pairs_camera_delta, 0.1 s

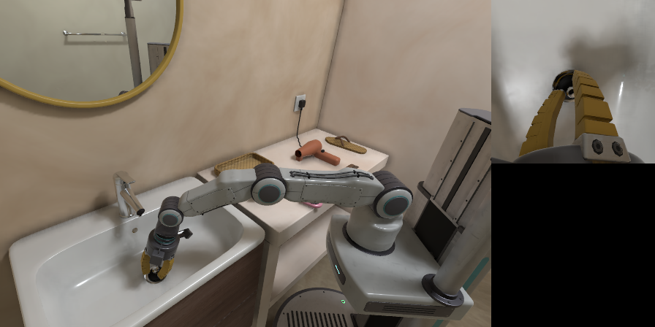R -282 332 817, -34 83 44, -81 -50 32, 31. Camera 1446, 7 -87 -49

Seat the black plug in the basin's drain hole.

position x=+1 y=+0 z=+0 rotation rx=+0.1 ry=+0.0 rz=-0.1 grip=-1
